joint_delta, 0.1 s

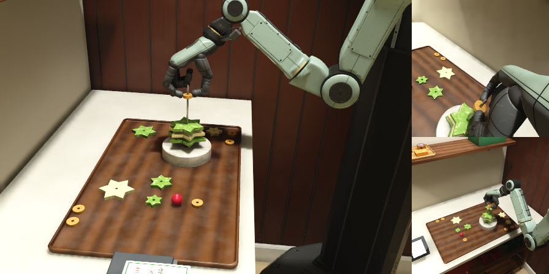R joints 60 8 118 19 -93 -9, 409 -374 183, 11 13 -98, 76 -65 0, 9, tips 22 36 128, 23 76 131, 8 52 85, -14 49 75. Torso joints 735. Base. Camera 1125 385 624, -64 -61 -47, -70 71 4

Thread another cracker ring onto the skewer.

R527481447555553483499t500501499i500499500m500500500r500500501 B500500500
